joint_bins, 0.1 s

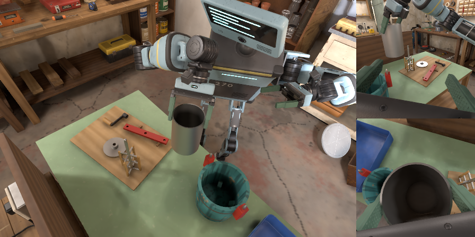R joints 144 31 -74 83 -100 102 53, 608 -192 1227, 55 -4 -83, -6 -100 1, 100. L joints 143 72 -93 138 -46 14 -40, 396 92 1192, 29 -95 -9, -93 -26 -27, 110. Torso joints 378. Base. Camera 1028 -171 1714, -65 -8 -75, -18 98 5

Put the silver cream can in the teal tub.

128 115 127 113 126 124 123 208 128 128 128 128 128 128 128 255 128 128 128 128
